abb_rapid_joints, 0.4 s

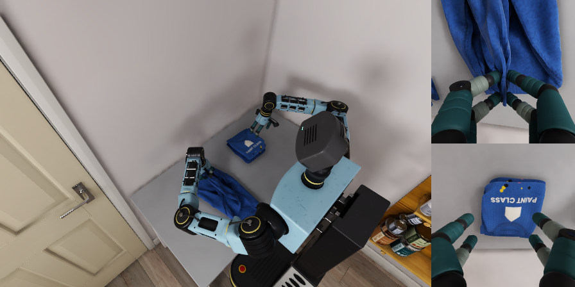R joints 65 69 -66 107 78 -87 -54, 478 -325 180, 11 1 -99, 0 100 1, 80, tips 18 -48 131, 19 48 131, -19 47 131, -19 -48 131. L joints 57 23 -66 80 67 -83 -49, 518 56 89, 0 -22 -98, 14 97 -22, 1, tips 18 11 129, 19 -6 128, -19 -8 129, -19 8 129. Torso joints 746. Base. Camera -25 480 1146, 48 -44 -76, -69 -72 -2
T_ROB_R: MoveAbsJ [64.6,68.5,-66.2,106.7,77.7,-87.1,-53.8], vmax, fine, tool0;
T_ROB_R: g_MoveTo 80.0;
T_ROB_R: Set_thumb [18.2,-48.0,131.1];
T_ROB_R: Set_index [18.6,48.2,131.0];
T_ROB_R: Set_middle [-18.6,47.5,131.3];
T_ROB_R: Set_ring [-18.6,-48.1,131.0];
T_ROB_L: MoveAbsJ [57.4,23.1,-66.0,79.6,67.1,-83.5,-48.9], vmax, fine, tool0;
T_ROB_L: g_MoveTo 0.8;
T_ROB_L: Set_thumb [18.5,10.5,129.1];
T_ROB_L: Set_index [18.6,-6.4,128.4];
T_ROB_L: Set_middle [-18.6,-8.2,128.7];
T_ROB_L: Set_ring [-18.6,7.7,128.6];
Set_torso [745.5];
Set_base [0.0,0.0,0.0];

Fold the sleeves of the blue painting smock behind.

T_ROB_R: g_MoveTo 80.1;
T_ROB_R: Set_thumb [18.3,-48.2,131.1];
T_ROB_R: Set_index [18.6,48.6,131.0];
T_ROB_R: Set_middle [-18.6,47.8,131.2];
T_ROB_R: Set_ring [-18.6,-48.4,131.0];
T_ROB_L: MoveAbsJ [57.0,21.3,-66.9,73.5,65.0,-82.1,-47.7], vmax, fine, tool0;
T_ROB_L: g_MoveTo 0.0;
T_ROB_L: Set_thumb [18.4,-6.8,120.2];
T_ROB_L: Set_index [18.6,18.2,113.1];
T_ROB_L: Set_middle [-18.6,17.0,112.9];
T_ROB_L: Set_ring [-18.6,-17.0,112.9];
Set_base [-0.2,0.0,0.0];
